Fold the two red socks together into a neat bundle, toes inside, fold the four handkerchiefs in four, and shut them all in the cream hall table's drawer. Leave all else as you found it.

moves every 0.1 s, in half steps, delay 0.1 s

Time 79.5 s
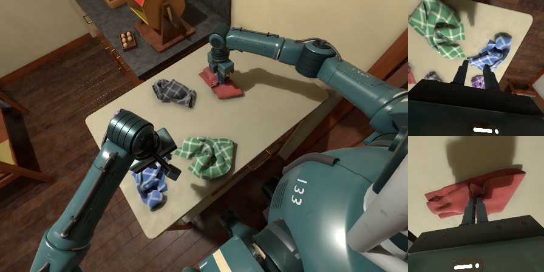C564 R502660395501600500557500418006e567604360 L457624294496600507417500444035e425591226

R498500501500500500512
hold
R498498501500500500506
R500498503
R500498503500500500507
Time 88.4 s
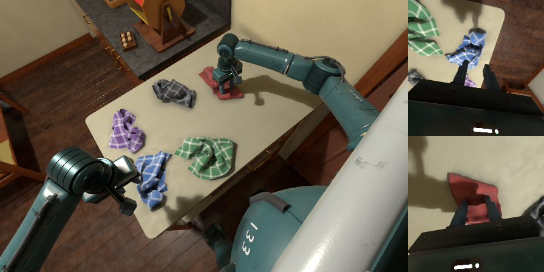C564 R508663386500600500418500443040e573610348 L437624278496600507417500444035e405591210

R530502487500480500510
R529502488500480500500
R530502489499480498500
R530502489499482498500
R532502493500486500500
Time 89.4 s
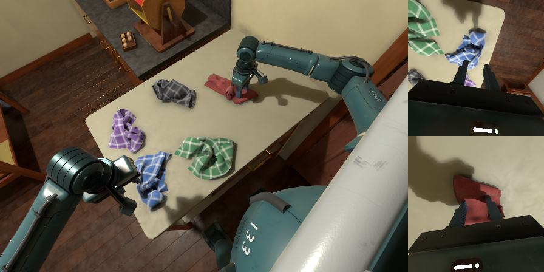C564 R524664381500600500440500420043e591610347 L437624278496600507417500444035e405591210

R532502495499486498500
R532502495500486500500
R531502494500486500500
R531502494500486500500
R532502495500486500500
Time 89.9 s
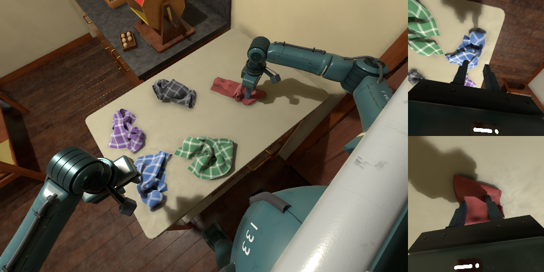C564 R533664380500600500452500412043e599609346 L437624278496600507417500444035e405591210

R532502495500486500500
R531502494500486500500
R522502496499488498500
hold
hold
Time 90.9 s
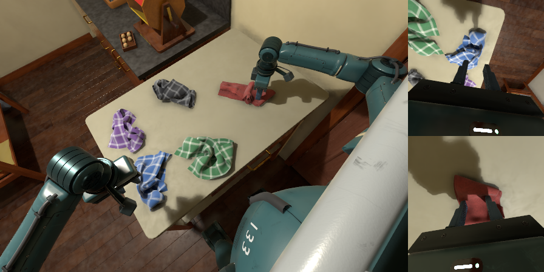C564 R542664379500600500467500406043e607608343 L437624278496600507417500444035e405591210

R528502514501478502500
R528502514500476500500
R528502514502476499500
R528502514502478499500
R528502514500478500500
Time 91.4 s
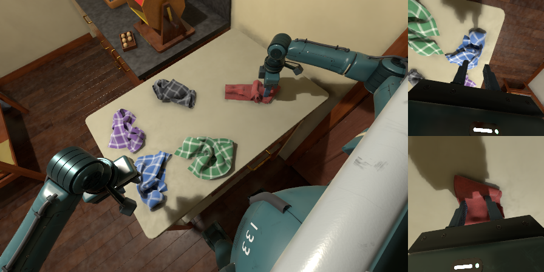C564 R549664382500600501487501401043e611606341 L437624278496600507417500444035e405591210

R528502516500478500500
R526502518500478500500
R526502518500480500500
R528502519500482500500
R528502519500482500500
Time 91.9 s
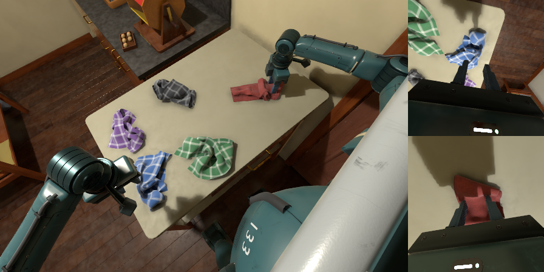C564 R556664386500600500507500400043e615605340 L437624278496600507417500444035e405591210

R526502520500482500500
R526502520502482499500
R526502520502480499500
R528502519500482500500
R526502520500482500500
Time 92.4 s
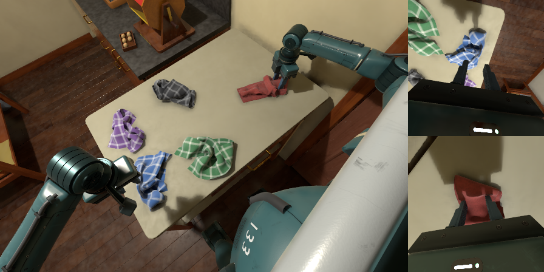C564 R563664392500600500525500403043e616604339 L437624278496600507417500444035e405591210

R519502515500486500500
hold
R502502503
hold
hold
R500498500
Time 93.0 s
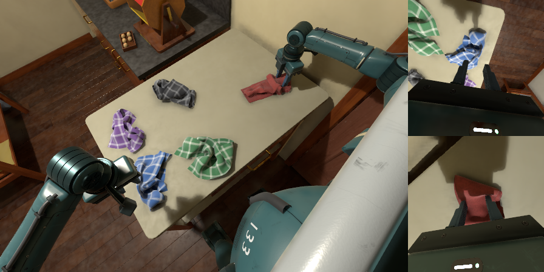C564 R566664394500600500532500405043e617604339 L437624278496600507417500444035e405591210

R500478500502500499500
R498458501502502499500
R492456499502510499500
R486466495500518500500
R481474492500526500500
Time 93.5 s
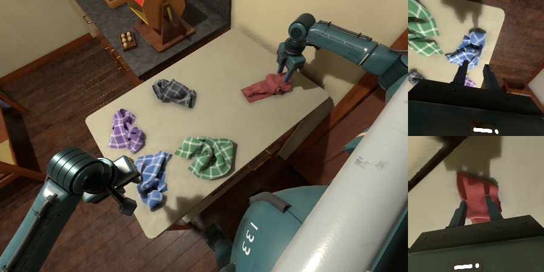C564 R565656394500600501527500404043e617602339 L437624278496600507417500444035e405591210

R479478489500530500500
R479482489500532500500
R479482489500532500500
R477482490500534500500
R477480490500534500500
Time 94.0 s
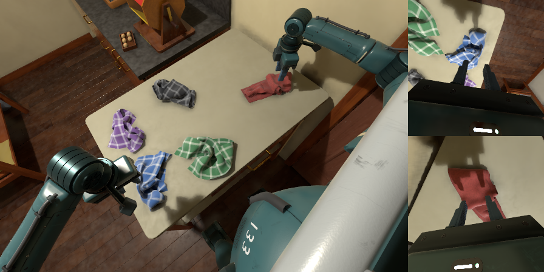C564 R560651391500600501499501400043e615601340 L437624278496600507417500444035e405591210

R477484490500532500500
R477490490500532500497
R477496490500532500500
R475498491498532501500
R474500492498532501500
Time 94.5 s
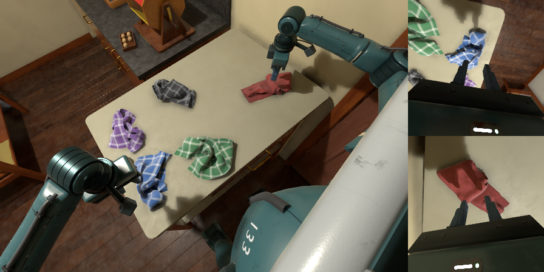C564 R553648388501600501468501405040e612602342 L437624278496600507417500444035e405591210

R475500494500532500500
R475500494500532500500e482500509
R475500494500532500497e483500508
R475500494500534500500e483500508
R477500493500532500500
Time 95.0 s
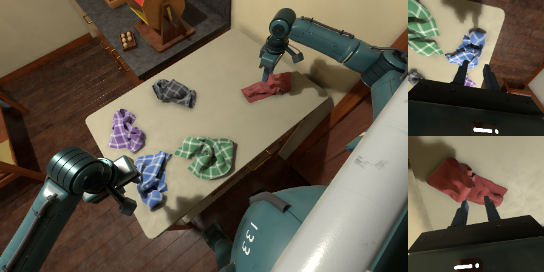C564 R547648386500600500441501419037e608603344 L437624278496600507417500444035e405591210

R475500491500532500500
R475500494500532500500
R475500494500532500500
R475500494500534500497
R474500492500532500500
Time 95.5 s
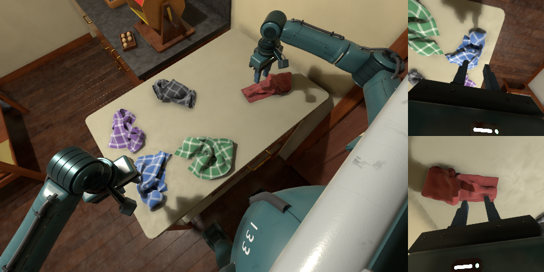C564 R540648384501600500419501441035e603604346 L437624278496600507417500444035e405591210

R474500492500532500500
R475500494500532500500
R478500494500530500500
R486502495500520500500
hold
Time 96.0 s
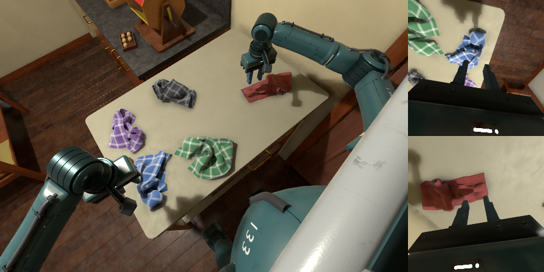C564 R533648383501600500406501467034e598605347 L437624278496600507417500444035e405591210

R500500500
hold
R500502500500498500497
R496512498500498497500
R494524495502496496500
R489528493501494494500
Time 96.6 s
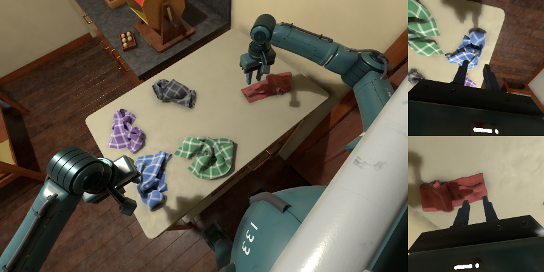C564 R533649382502600500405502467031e597606347 L437624278496600507417500444035e405591210

R489528493501494494500
R489528493504496495500
R489530493504496495500
R489528493502494493500
R491528495502494493500
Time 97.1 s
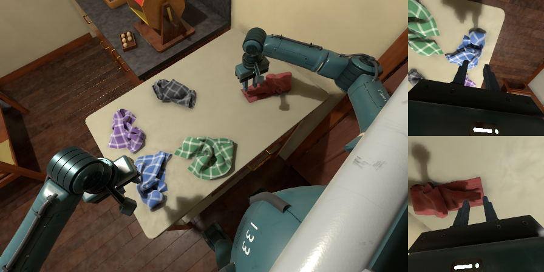C564 R530656381507600502407507463031e594609347 L437624278496600507417500444035e405591210

R495516496
hold
hold
hold
R501502502
R501508502
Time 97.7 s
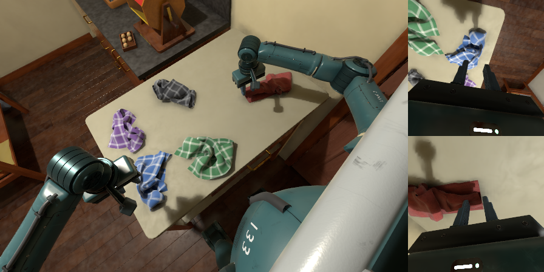C564 R529660380510599504409510461031e592610347 L437624278496600507417500444035e405591210

R500512500
R499512498
R500510500
R500512500
R500512500
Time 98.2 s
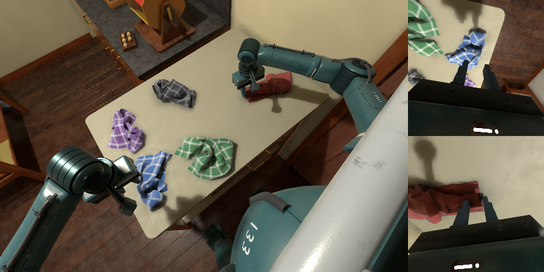C564 R529663380510599504409510461031e592611347 L437624278496600507417500444035e405591210

R500512500
R500512500
R500512500
R500512500
R500500500
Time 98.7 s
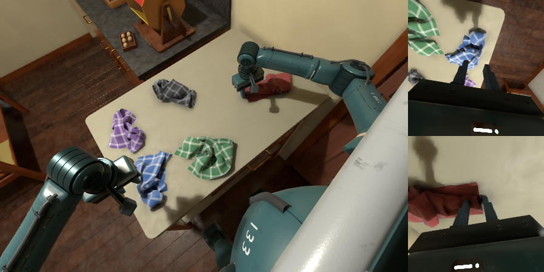C564 R529666380509599504408510461031e592612346 L437624278496600507417500444035e405591210

hold
hold
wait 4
R502504499
hold
R500506500
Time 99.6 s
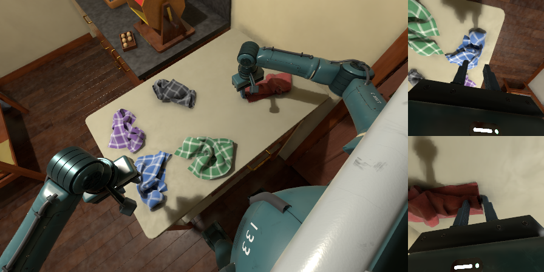C564 R529665380510599504409510461031e592612346 L437624278496600507417500444035e405591210

R501506502500500500494
R503506500
R502506499498500501492
R502506499
R502508499498500501496
